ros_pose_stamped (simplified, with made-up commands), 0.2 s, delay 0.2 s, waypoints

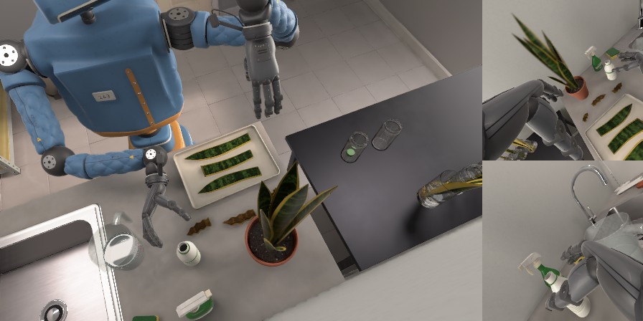R 630 91 318, 84 51 -21, 52 -86 0, 81, tips 17 0 125, 28 97 125, 6 99 125, -17 99 121. L 424 385 542, 0 0 -100, -100 0 0, 96, tips 17 13 122, 29 -106 123, 6 -107 125, -18 -107 121. Camera 893 224 1134, -45 11 -89, 27 96 -1
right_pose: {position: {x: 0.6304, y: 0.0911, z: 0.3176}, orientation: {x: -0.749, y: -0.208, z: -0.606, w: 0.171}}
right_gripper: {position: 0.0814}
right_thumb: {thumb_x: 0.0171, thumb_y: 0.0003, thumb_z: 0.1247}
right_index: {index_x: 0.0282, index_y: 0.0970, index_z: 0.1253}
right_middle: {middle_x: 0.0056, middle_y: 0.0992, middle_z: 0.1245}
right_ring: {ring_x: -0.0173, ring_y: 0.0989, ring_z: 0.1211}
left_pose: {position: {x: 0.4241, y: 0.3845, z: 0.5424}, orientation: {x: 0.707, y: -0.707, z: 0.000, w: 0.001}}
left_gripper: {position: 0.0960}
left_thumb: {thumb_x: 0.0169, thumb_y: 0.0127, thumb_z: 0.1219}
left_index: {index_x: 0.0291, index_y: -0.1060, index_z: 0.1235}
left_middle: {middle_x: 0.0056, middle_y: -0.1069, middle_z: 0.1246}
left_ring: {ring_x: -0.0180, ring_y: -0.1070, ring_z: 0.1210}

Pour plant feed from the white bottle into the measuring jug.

right_pose: {position: {x: 0.6402, y: 0.0883, z: 0.2922}, orientation: {x: -0.744, y: -0.223, z: -0.604, w: 0.178}}
right_gripper: {position: 0.0862}
right_thumb: {thumb_x: 0.0170, thumb_y: -0.0052, thumb_z: 0.1231}
right_index: {index_x: 0.0286, index_y: 0.0992, index_z: 0.1248}
right_middle: {middle_x: 0.0056, middle_y: 0.0997, middle_z: 0.1245}
right_ring: {ring_x: -0.0176, ring_y: 0.0986, ring_z: 0.1212}
left_pose: {position: {x: 0.4247, y: 0.3842, z: 0.5414}, orientation: {x: 0.707, y: -0.707, z: 0.000, w: 0.001}}
